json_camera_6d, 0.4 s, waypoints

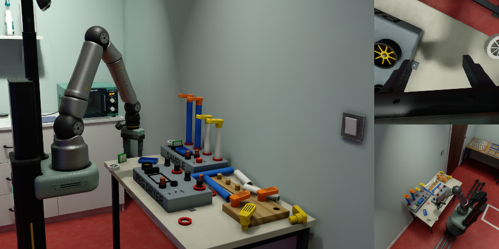R -260 135 1837, -2 98 22, -83 -14 53, 79. Base. Camera 662, 2 -98 -22
{"arm": {"position": [-0.260, 0.135, 1.837], "rotation": [-0.552, 0.168, -0.817, -0.834, -0.137, 0.535], "gripper": 0.079}, "base": [0.000, 0.000, 0.000]}

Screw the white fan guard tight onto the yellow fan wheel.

{"arm": {"position": [-0.374, 0.164, 1.934], "rotation": [-0.107, 0.217, -0.970, -0.994, -0.045, 0.099], "gripper": 0.079}, "base": [0.000, 0.000, 0.000]}
